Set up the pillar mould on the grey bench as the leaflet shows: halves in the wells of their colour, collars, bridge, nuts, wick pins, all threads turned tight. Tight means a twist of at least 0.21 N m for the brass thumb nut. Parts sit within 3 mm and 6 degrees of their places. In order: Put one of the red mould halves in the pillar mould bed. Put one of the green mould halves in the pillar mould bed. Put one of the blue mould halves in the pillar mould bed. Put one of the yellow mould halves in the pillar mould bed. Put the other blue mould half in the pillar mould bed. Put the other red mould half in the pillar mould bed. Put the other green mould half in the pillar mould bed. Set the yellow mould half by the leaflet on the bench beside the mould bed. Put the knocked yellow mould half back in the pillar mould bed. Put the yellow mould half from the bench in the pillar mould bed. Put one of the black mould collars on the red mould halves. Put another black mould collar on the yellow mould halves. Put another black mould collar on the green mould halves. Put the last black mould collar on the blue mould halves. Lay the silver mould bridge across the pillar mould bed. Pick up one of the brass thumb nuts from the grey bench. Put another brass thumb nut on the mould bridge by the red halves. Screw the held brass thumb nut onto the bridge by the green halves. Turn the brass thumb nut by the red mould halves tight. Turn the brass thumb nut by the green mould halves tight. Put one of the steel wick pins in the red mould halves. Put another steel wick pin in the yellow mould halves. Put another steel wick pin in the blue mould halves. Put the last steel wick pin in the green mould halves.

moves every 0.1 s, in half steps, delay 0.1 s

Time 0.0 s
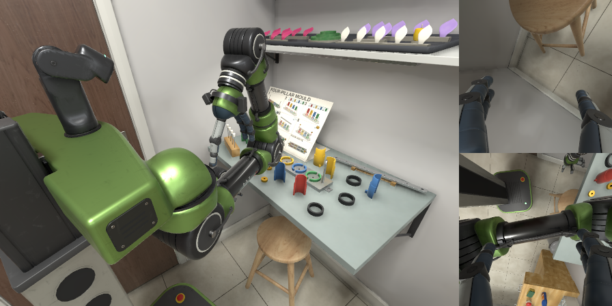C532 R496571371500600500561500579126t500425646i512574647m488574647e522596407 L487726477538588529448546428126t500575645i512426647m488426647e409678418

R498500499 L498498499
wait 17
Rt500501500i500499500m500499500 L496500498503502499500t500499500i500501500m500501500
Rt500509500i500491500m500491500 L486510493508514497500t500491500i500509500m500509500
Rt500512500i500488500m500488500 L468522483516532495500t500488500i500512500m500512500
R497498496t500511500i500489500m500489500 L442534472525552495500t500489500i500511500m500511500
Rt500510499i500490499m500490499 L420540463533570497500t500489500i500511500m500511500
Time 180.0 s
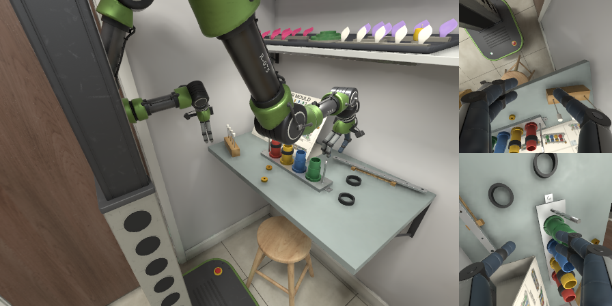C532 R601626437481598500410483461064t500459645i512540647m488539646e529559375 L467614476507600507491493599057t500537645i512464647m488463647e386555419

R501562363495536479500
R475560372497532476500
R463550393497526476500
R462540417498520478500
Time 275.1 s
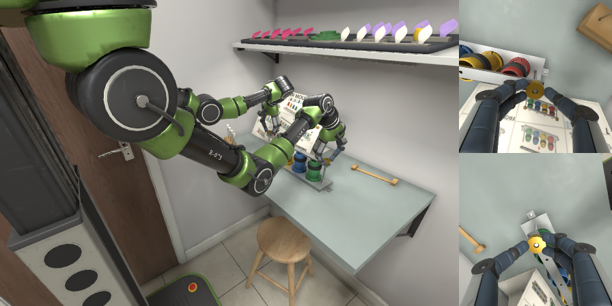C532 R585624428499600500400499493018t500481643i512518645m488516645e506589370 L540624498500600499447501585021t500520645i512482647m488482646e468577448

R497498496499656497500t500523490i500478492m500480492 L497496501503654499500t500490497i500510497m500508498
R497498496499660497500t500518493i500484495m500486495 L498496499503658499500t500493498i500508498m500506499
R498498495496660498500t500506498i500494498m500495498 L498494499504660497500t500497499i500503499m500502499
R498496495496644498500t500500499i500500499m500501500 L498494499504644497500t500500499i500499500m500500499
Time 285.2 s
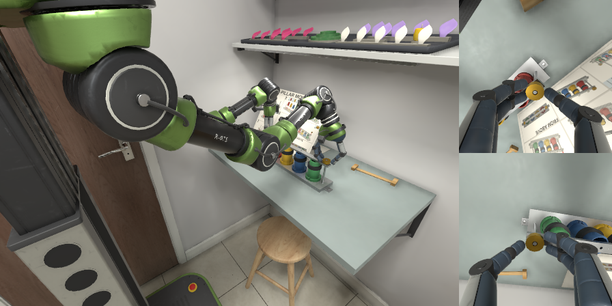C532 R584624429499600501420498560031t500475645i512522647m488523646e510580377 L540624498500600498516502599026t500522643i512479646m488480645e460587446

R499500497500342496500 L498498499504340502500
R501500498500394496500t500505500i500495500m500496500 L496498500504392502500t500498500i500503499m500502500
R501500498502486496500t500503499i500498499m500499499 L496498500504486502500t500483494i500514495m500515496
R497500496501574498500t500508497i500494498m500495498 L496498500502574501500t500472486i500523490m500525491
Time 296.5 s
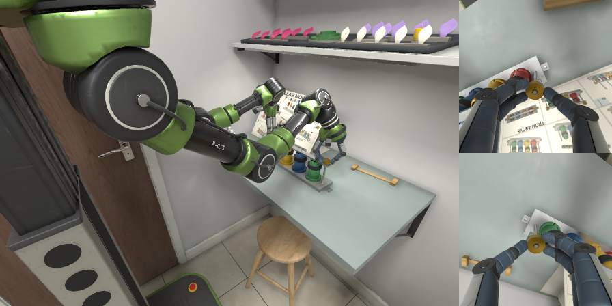C532 R585625428499600502421498561020t500480644i512518646m488518645e510581377 L540624498499600498517502598021t500520645i512482646m488482646e460587446

R497492496496644498500t500499500i500501500m500501500 L500494500502644496500t500501500i500499500m500500499
R497490496496564498500t500498500i500502500m500503500 L500492500502562496500t500502500i500497500m500498500
R496490495497468501500t500498500i500503500m500504500 L498492499502468496500t500502500i500497500m500497500
R496492495497394501500 L496492500501394498500t500502500m500497500
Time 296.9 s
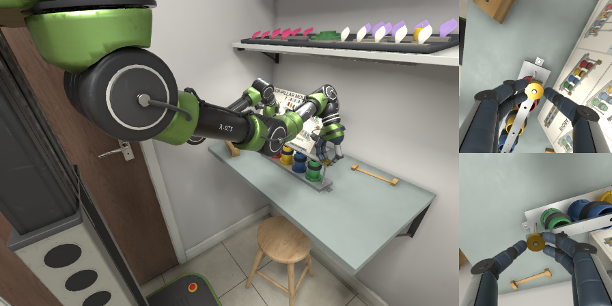C532 R585624428500600501457500590026t500478645i512520646m488520645e515571382 L540624498499600499560501580026t500522645i512479646m488480646e455591446

R497494496500358500500t500499500m500502500 L496494498501358498500i500499499
R500496496499346497500 L498496499503346499500i500498500m500498500
R500498496499342497500t500502501i500498501m500499501 L498498499504340502500t500497501i500502501m500503501
R499500497499342497500t500502500i500498500 L498498499504340502500t500493498i500505499m500505499
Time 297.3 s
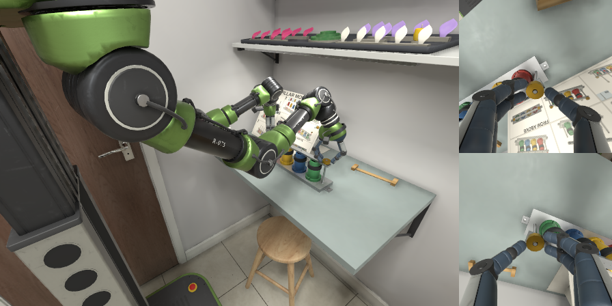C532 R584623428499600501409498542028t500477645i512522646m488521645e509582376 L540624498501600498495502600028t500523645i512478646m488478646e461586446

R501500498500358496500t500511497i500492498m500493499 L496498500504356502500t500498500i500502500m500502500
R501502498502440496500t500520491i500485494m500485495 L496498500504438502500t500496498i500502499m500502499
R499500497502532496500t500525488i500481492m500482492 L496498500502532501500t500489496i500507498m500506498
R497500496501606498500t500519491i500485494m500485494 L497500501500606500500t500482493i500514495m500512496
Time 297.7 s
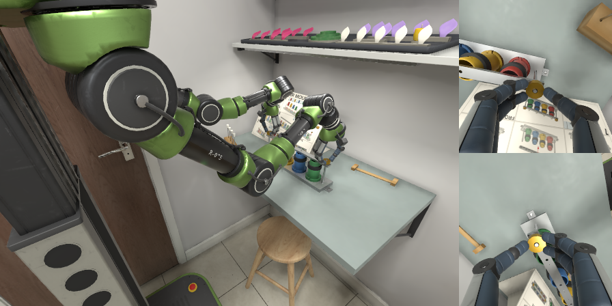C532 R585624428499600500401499486019t500482643i512518645m488518645e506590369 L540624498501600500441501581022t500520644i512481646m488482645e470575449

R497498496501642498500t500520492i500483495m500483494 L497500501500642500500t500482493i500515495m500513496
R496498498499656497500t500521491i500483494m500483494 L497498501502654501500t500481492i500515494m500513495
R497498496499656497500t500516494i500487496m500487496 L498498499503654499500t500486494i500511496m500510496
R497496496497630496500t500506498i500496499m500496499 L498496499505628498500t500495498i500503499m500503499
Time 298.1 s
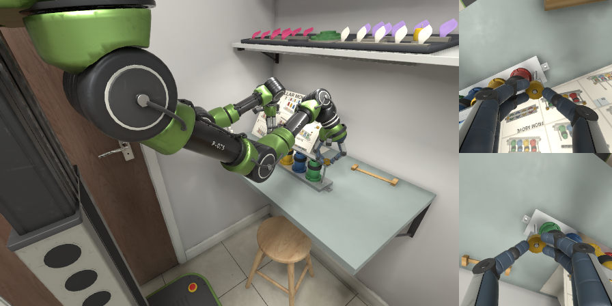C532 R585624428499600501420498560018t500482643i512516645m488518645e510581377 L540624498499600498516502599019t500519644i512483645m488483645e461587446

R498498499500466500500t500499500i500502500m500501500 L498498499500466500500t500501500i500499500m500499500
Lt500501500i500498500m500498500
Rt500501499
Ri500501500
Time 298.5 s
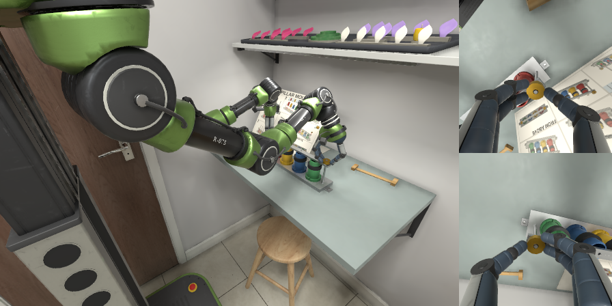C532 R584624428498600502418497557023t500479644i512518645m488519645e511580377 L540624498499600497513503599023t500522644i512481645m488482645e460587446

hold
R498496499t500499500i500502500m500502500 L497496501503496499500t500502500i500497500m500497500
R500494500497500496500 L497492501505500498500
R502490501498488495500m500502499 L497490501505488498500i500497500
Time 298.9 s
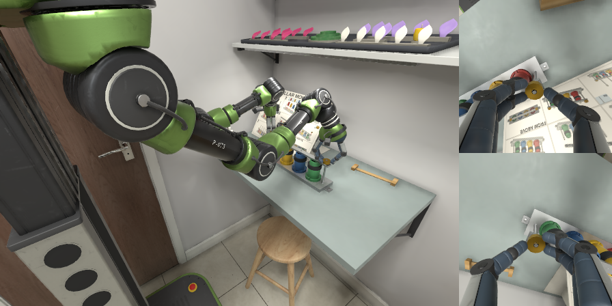C532 R585624428499600501412499547025t500479644i512520645m488520645e509583375 L540624498500600499501501600027t500522644i512478646m488479645e462585446

R500492500498454495500i500501499 L498492499504454500500t500500499i500499500
R498494499499420497500 L498496499503420499500t500501500m500499500
R498498499498398499500 L498496499502398501500t500501501i500499501m500498501
R499498497500390500500i500501501m500501501 L496496498502388501500t500502502
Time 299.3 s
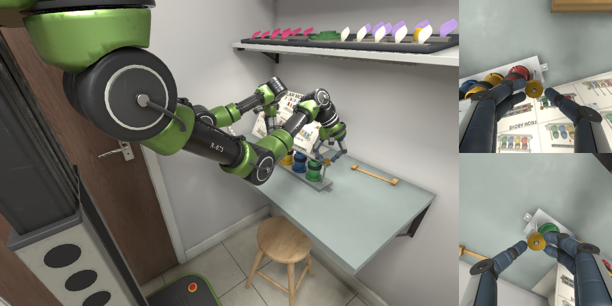C532 R585623428500600500403500522026t500479644i512521644m488521645e507586374 L540623498501600500475500597029t500523644i512477646m488478645e465583447

R498498499501386498500 L496496498502384501500t500502501i500498501m500498501
R498498499503398499500t500497502i500504502m500503502 L495498497502396501500t500500501i500501500m500500501
R498500499501430498500t500501501i500499501m500499501 L494500499502430501500i500501500
R499504497t500506499i500496499m500495499
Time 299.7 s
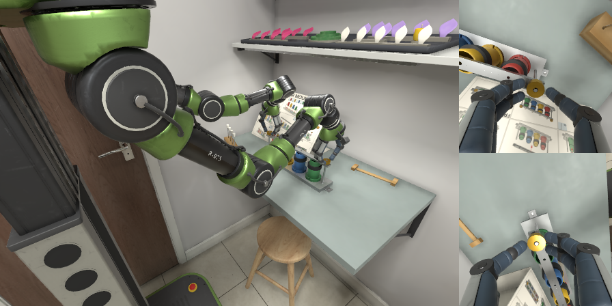C532 R585623429500600500407500464029t500477644i512523646m488523646e506591367 L540624498500600501424499565032t500525645i512476647m488476647e473570450

Rt500498501i500500501m500500501 L496502500500486500500
hold
Ri500503501m500503501
hold
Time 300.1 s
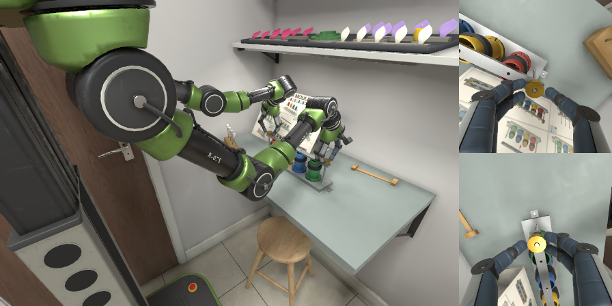C532 R585624428501600500411500455030t500476646i512523647m488523647e505592366 L540624498500600501418499557031t500524646i512477647m488477647e475565452

Rm500501500
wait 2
R496498500502502501500t500503500i500497500m500497500 L495498497498502499500t500497500i500502500m500503500
R497498501502508501500t500505500i500495500m500494500 L493498496498508499500t500494500i500505500m500506500
R497498501500522500500t500505500 L495498497498522499500
R498498499500534500500t500505500i500495500m500494500 L495496497500536500500t500494500i500505500m500506500
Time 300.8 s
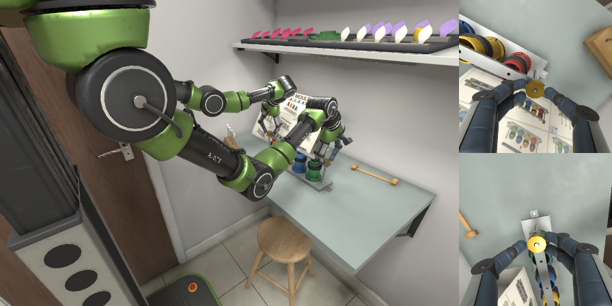C532 R585624429500600501410500457025t500478646i512521647m488521647e505592366 L540624498500600500419500559025t500521646i512479647m488480647e474567452

R498496499501532498500t500503500i500498500m500498500 L496496498500532500500t500494498i500504499m500505499
Rt500513495i500491497m500489496 Lt500481492i500514495m500513495
Rt500524488i500482492m500480491 Lt500472485i500523490m500521490
Rt500528485i500477490m500476489 Lt500475487i500521491m500519491
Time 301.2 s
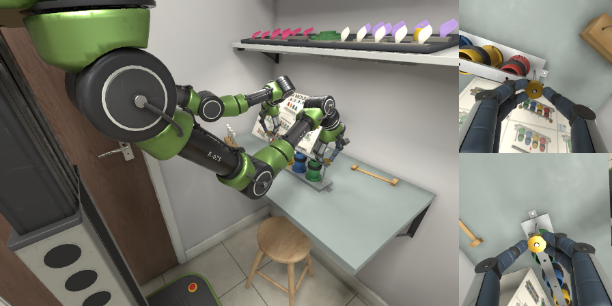C532 R585624428500600501404501471021t500481646i512519647m488519647e505592367 L540624498500600500429500570021t500519646i512480647m488482647e473570450

Rt500525487i500479491m500478491 Li500522492m500519492
Rt500526487i500477491m500477491 Lt500475488i500522491m500520492
Rt500526486i500477490m500476490 Lt500474487i500523491
Lt500473486m500521491
R496496498500504500500 L496496498500506500500i500523490
R496496498500526500500 L496496498500528500500
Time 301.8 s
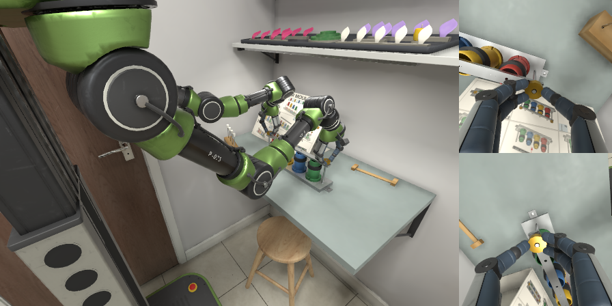C532 R585624428500600501404501472018t500483644i512518646m488518646e505592367 L540624498500600500430500571018t500517645i512481646m488484646e472571450

R498496499500548500500 L496496498502548501500
R498496499500546500500 L496496498502546501500
R497496501501532498500
R497496501
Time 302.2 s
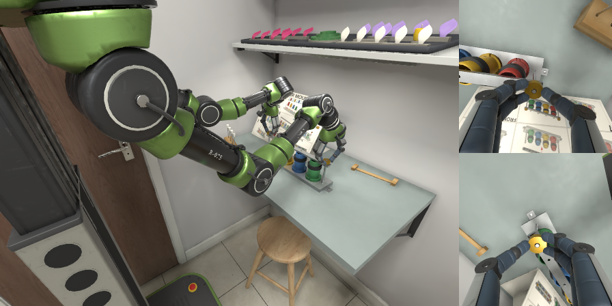C532 R585624428500600500400500491018t500483644i512517646m488518647e506590369 L540624498500600500446500584018t500517645i512481646m488484646e470576449

hold
Lt500474487i500524490m500519492
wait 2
R496498498500500500500 L496498498500500500500
hold
